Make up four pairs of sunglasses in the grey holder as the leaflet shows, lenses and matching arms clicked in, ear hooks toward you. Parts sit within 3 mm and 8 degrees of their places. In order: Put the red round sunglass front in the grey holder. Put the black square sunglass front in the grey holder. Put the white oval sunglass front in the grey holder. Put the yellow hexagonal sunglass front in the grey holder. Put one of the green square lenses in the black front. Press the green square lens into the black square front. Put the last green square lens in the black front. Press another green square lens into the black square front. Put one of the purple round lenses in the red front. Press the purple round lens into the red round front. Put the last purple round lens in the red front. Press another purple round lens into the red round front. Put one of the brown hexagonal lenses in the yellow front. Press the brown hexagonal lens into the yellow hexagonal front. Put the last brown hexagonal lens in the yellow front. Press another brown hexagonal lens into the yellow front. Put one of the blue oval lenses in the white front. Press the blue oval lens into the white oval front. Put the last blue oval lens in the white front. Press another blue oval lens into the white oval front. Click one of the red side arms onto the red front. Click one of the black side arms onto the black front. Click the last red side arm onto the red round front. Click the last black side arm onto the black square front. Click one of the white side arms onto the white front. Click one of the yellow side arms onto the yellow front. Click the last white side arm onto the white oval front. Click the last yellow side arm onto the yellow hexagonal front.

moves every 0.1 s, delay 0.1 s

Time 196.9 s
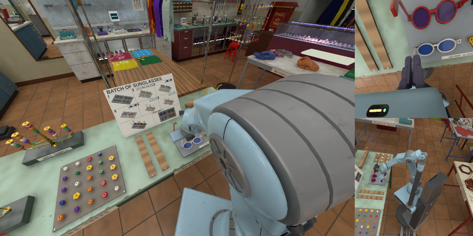C546 R506627340483594530588500548003e521523266 E515546

R500504499
R501501498
R501500498
R501500499499500500513
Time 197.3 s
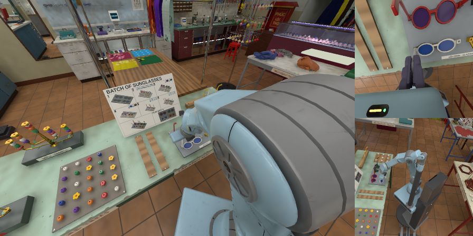C546 R507627339483594531587500548003e522523264 E515546

hold
hold
hold
hold
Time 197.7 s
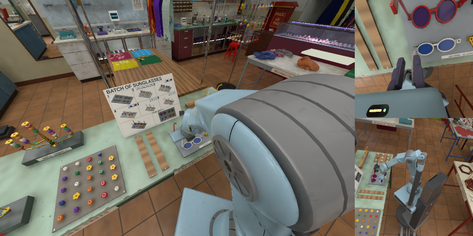C546 R507627339483594530587500549019e522523265 E515546

hold
R502500501
R504497501
R505488499
R506479495
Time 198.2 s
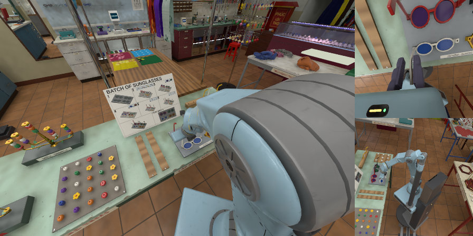C546 R508625339483594530587500548019e524522263 E515546

R506472492
R508470495
R512477511501500500500
R517487530501500500495
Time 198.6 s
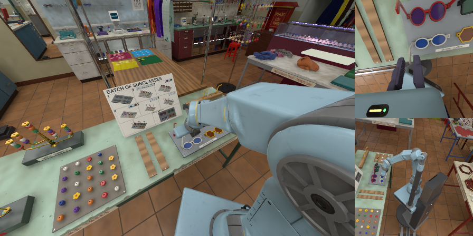C546 R511614338483594530587500549019e532519257 E515546

R520495544501501501500e472509526
R522498549502501501500e462515535
R522500549503500501500e470517539
R521500549503499501500e483516541
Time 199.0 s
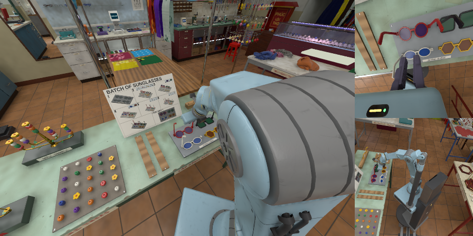C546 R520612356482593532588500548014e523523267 E515546

R522500549503500502500e492517543
R523500553503500502500e497519546
R524500556503500502500
R525501557503500501500
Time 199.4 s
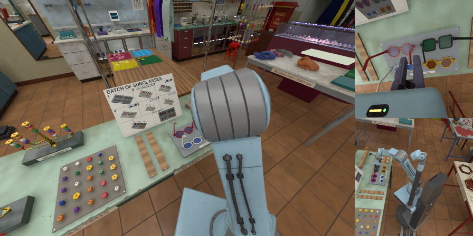C546 R531612381479591536588501548014e519533291 E515546

R524503557503500501500
R523505556503500502500
R524505556504500502500
R524505555504500502500
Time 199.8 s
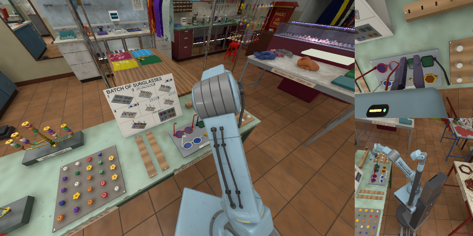C546 R542614406477589540587501549014e524546313 E515546

R523505554
R522506553503500501500
R520505549504500501500
R518504543503501501500
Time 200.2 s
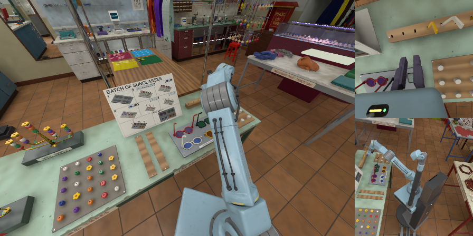C546 R552616429476587543587500549014e536563331 E515546

R516503538503501501500
R510502526502500501500
R503500512
R499499503
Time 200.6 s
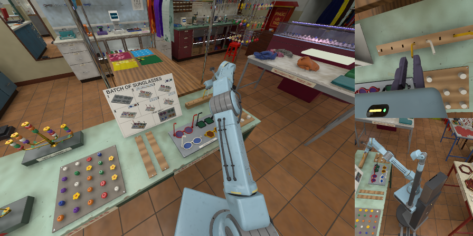C546 R557617440475586544588501548014e546575339 E515546

R499500501501500500500
hold
hold
R500500500
hold
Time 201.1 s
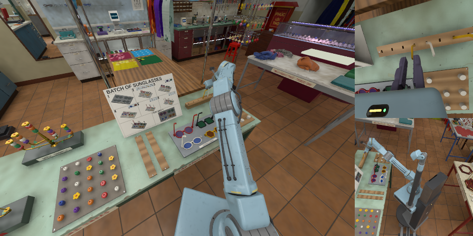C546 R557617440475586545588500548014e546575339 E515546

hold
R498504502
R496510505
R495517508
R494520510
R495519510
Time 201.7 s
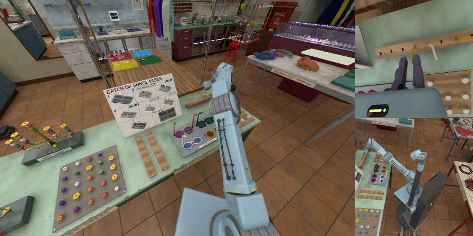C546 R556623443475586545588500548014e546581341 E515546

R495515508
R497510506
R498507504
hold
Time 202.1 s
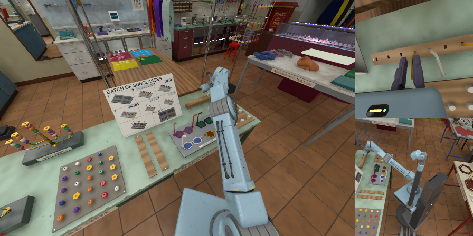C546 R554629446475586545588500548014e548586343 E515546

hold
hold
R499500500500500500486
hold
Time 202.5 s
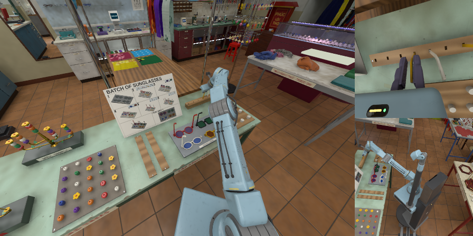C546 R554629446475586545588500548013e547586343 E515546

R500500500
hold
hold
hold
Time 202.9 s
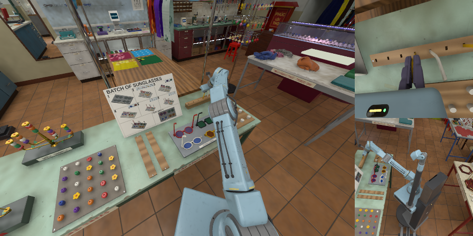C546 R554629446474586545588501548003e547586343 E515546

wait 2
R501493500
R501486499
R501479499
R501476499
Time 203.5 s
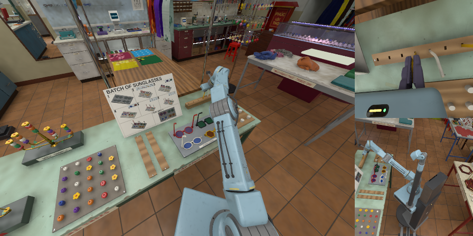C546 R554625446475586545588501548003e549585343 E515546

R503476497
R503479494
R506486488
R509492481
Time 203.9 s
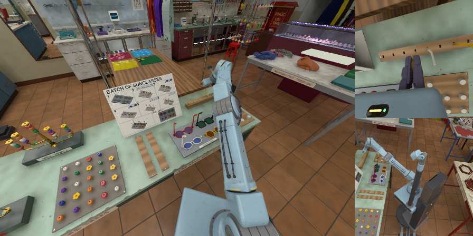C546 R555616444475586545588500548003e549579341 E515546

R508496475e479466483
R503499470
R499501467499500499500
R497502462
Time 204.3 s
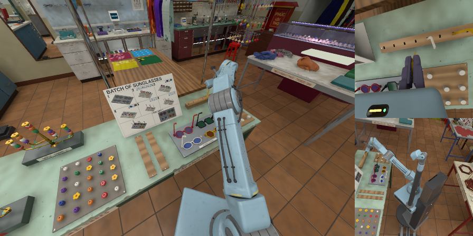C546 R557614432475585546588500548003e539564332 E515546

R494504457498500499500
R492505451
R491506446
R491506442498501499500
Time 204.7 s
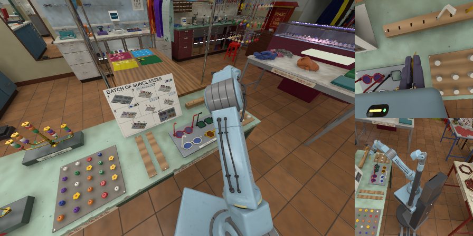C546 R555616416476586545587500549003e533551321 E515546

R490506440e488469459
R490506439498500499500
R490507440
R490506440498500499500
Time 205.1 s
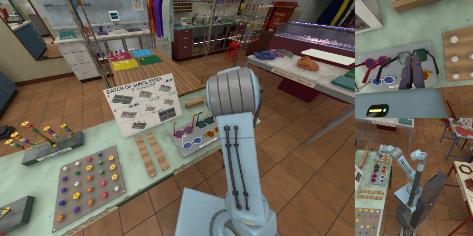C546 R550619387477587543588499548003e529534298 E515546

R490506440
R491506444498500499500
R493505458
R495503474
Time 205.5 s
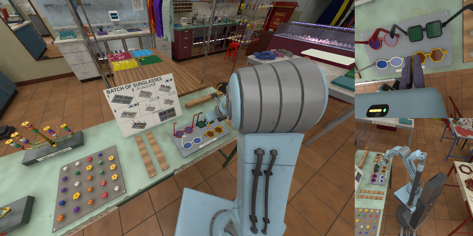C546 R546621362478588542588499548003e533524281 E515546

R498501488
hold
hold
hold
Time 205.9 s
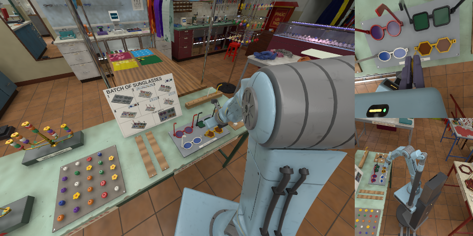C546 R545622357478588541588500548003e534523278 E515546

hold
R500500500
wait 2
R498501504
R496502507
R496505506
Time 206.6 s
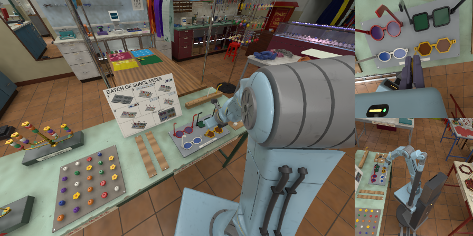C546 R544622358478588541588500548003e533524279 E515546

R497507504
R499507502
R500506501
R500503500
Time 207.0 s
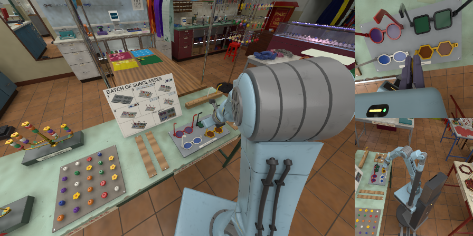C546 R544625359478588541588500548003e532525282 E515546

hold
hold
hold
R500504500
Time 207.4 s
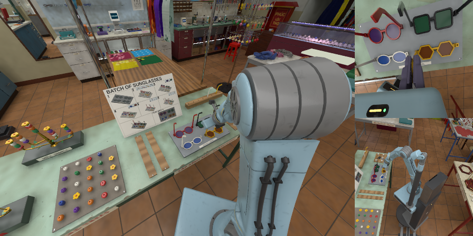C546 R543625360478588541588500548003e532525282 E515546

R500508501
R499509501
R499512502
hold
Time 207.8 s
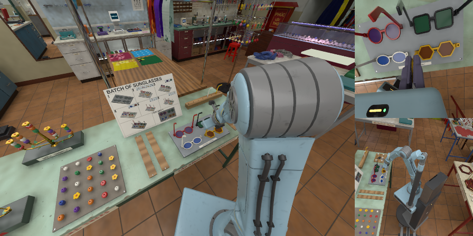C546 R543626360478588542588500548004e532526284 E515546

R499512501
hold
hold
R500505500
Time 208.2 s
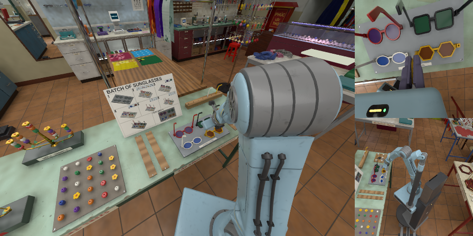C546 R543627360477588542588500548003e532526284 E515546

R501501499
R501500499
R501500499499500500513
hold
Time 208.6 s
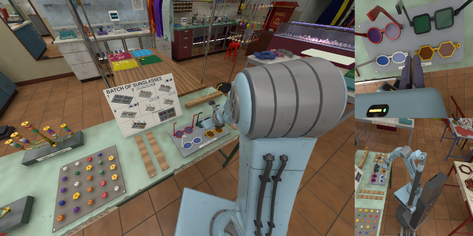C546 R544627359477588542588500548008e532525283 E515546

R500500500
hold
hold
hold
R502499501
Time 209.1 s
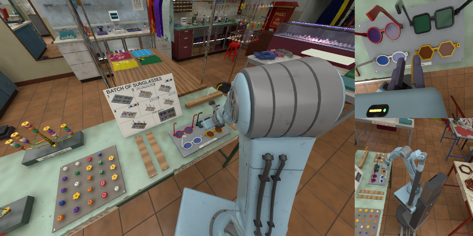C546 R544627359477588541588500548019e532526283 E515546

R504497501
R506490497
R507482494
R506477496
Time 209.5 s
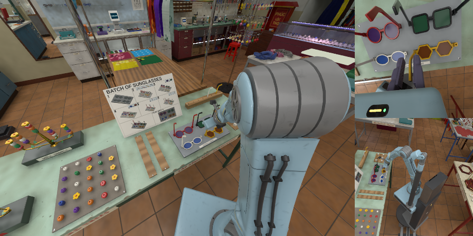C546 R545624359477588541588500548019e534524280 E515546

R504477505501500500500e502496489
R497486526502500501500
R492496547503500502495
R494502558504500502500
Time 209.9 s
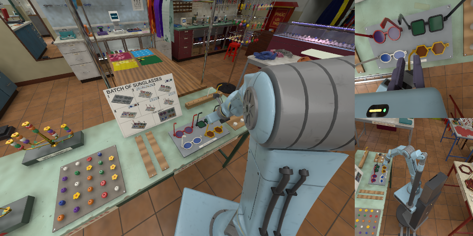C546 R546616366476587543588500548019e531526284 E515546

R500502558505500502500
R509502557505500503500
R517502558505500503500
R522502558505500503500
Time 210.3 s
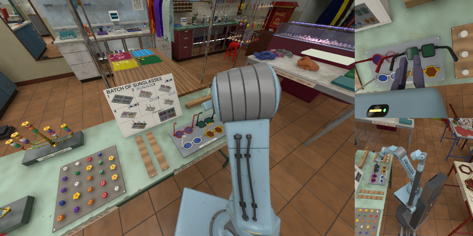C546 R547617391473584548588500548014e530537304 E515546

R522502558505500503500
R523502558505500503500
R523502557505500503500
R522502556506500502500
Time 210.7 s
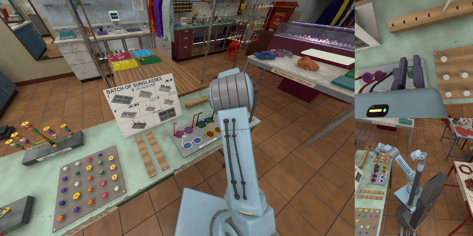C546 R557618416470579553588501548014e538552322 E515546

R522502555506500502500
R520501550505500503500
R518501544504500502500
R511500528503500501500
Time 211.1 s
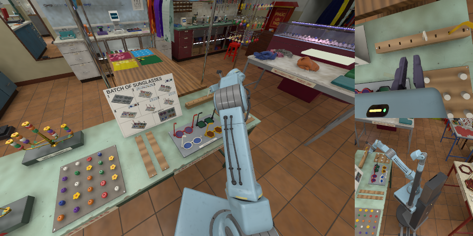C546 R566619438467575558587501548014e550570336 E515546

R505500513502501501500
R502499504
R500500501501500500500
hold
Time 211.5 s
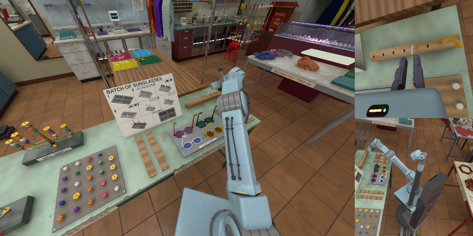C546 R568619444467573559588500548014e553574338 E515546

R500499500
hold
hold
hold
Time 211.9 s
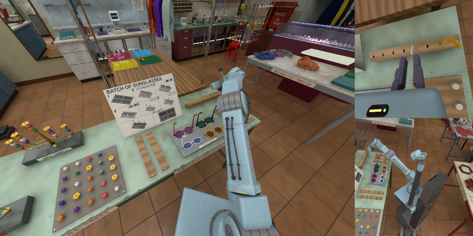C546 R568619444467573560588500548014e553573338 E515546

R498504503
R496509507
R494515512
R492518515
R492516514
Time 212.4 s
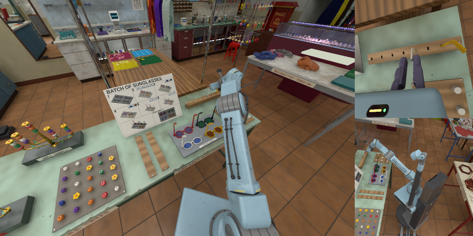C546 R566623447467573560588500548014e553581342 E515546

R494513510
R497508507
R498505505
R499502502
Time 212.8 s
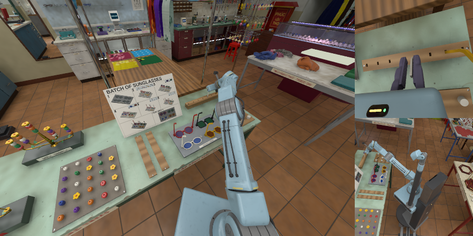C546 R564628451467573560588500548014e555587344 E515546

hold
hold
hold
R500500500500500500486
hold
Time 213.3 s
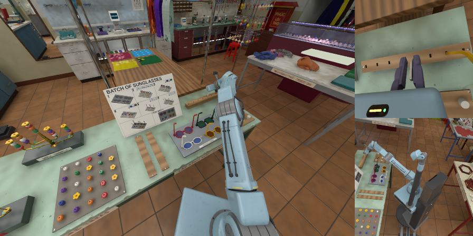C546 R564629452467573560588500548014e555587344 E515546

hold
hold
hold
hold
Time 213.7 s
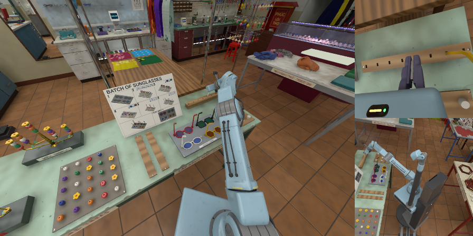C546 R563628452467573560588500548004e555587344 E515546

hold
hold
R501493500
R501485499
R501477499501500500500
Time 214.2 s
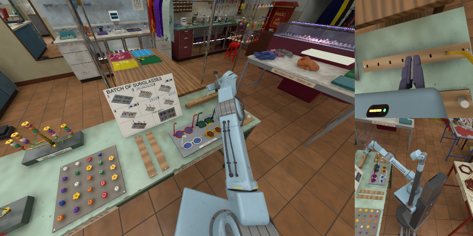C546 R564626452467573559588501548003e555586343 E515546

R501475498
R503476496
R505479492
R509483483e489474489
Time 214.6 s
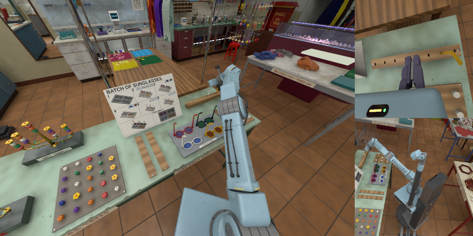C546 R565617450467573560588500548003e556583342 E515546

R510483473
R504472469
R497459468499500500500
R492450469
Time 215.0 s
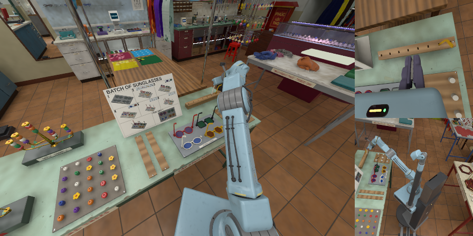C546 R567603437467573560588500548003e549563332 E515546

R490449469499500499500
R487454466498499499500
R485462461
R484480455
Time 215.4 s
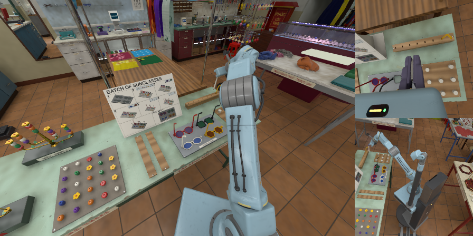C546 R562584422467574559587500549003e543546318 E515546

R482496451499500499500e479465455
R480503447498500499500e481467451
R479505443498500499500e488467446
R479506440498500499500e495469442
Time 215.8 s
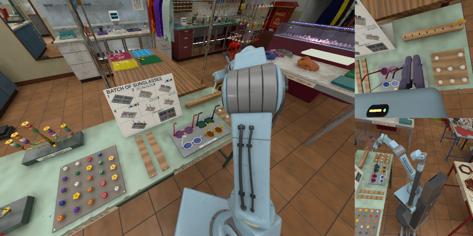C546 R554583402468574558587500549003e537535302 E515546

R479506439e503472440
R479506440498499499500
R479506439
R479508443498500499500
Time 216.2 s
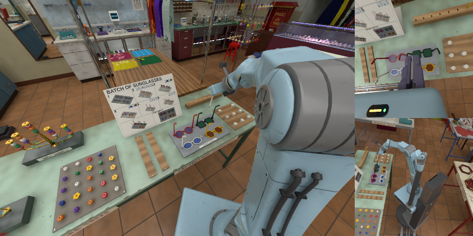C546 R544586373468576557587500549003e541520269 E515546

R480511446
R486522461
R493534480
R495542492
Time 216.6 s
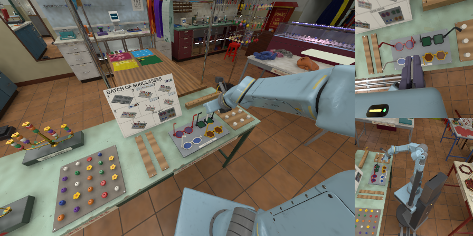C546 R538596356468577556587500549003e553517256 E515546

R498542495
R500541497e477505525
R500539498e481506528
R501536498499500500500
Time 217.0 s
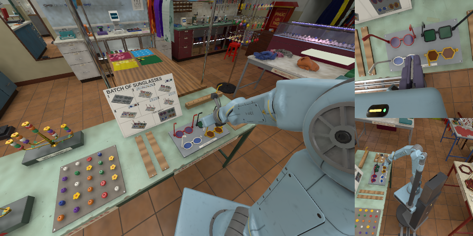C546 R537614354469577556587500549003e543519266 E515546

R499530498
R499517499
R500505500
hold
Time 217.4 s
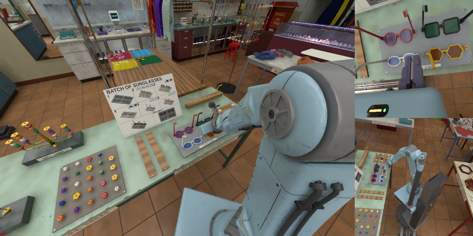C546 R537622354469577555587500549003e538521273 E515546

hold
hold
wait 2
R498501503
R496502507
